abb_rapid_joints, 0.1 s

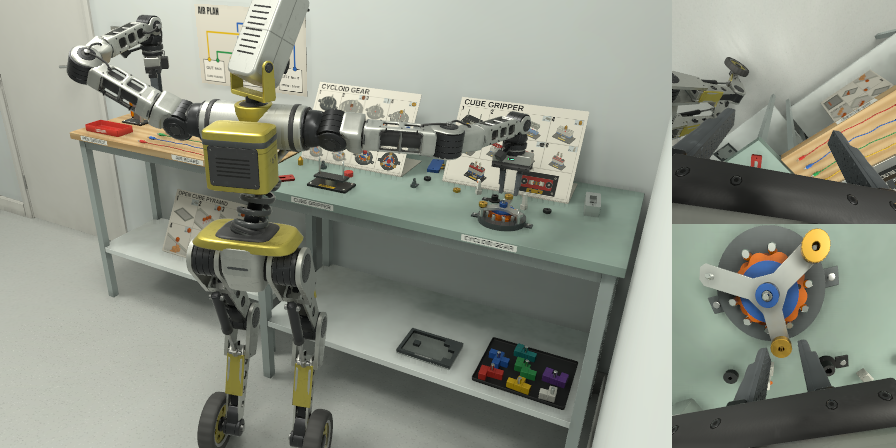R joints 35 85 -32 52 -95 90 159, 306 -703 77, 0 0 -100, 26 97 0, 33. L joints 22 121 -1 107 -55 102 -51, 285 425 317, 0 0 -100, 91 41 0, 110. Torso joints 402. Base. Camera -1472 -601 778, 88 22 -43, 24 -97 0
T_ROB_R: MoveAbsJ [35.0,85.5,-32.0,51.8,-95.0,90.0,159.2], vmax, fine, tool0;
T_ROB_R: g_MoveTo 33.3;
T_ROB_L: MoveAbsJ [22.4,121.1,-1.3,107.0,-55.0,101.9,-51.4], vmax, fine, tool0;
T_ROB_L: g_MoveTo 110.0;
Set_torso [401.7];
Set_base [0.0,0.0,0.0];

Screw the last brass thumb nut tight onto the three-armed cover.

T_ROB_R: MoveAbsJ [39.4,84.8,-30.3,55.5,-98.7,95.2,148.4], vmax, fine, tool0;
T_ROB_R: g_MoveTo 42.3;
T_ROB_L: MoveAbsJ [22.2,121.2,-1.2,107.0,-54.9,101.9,-51.4], vmax, fine, tool0;
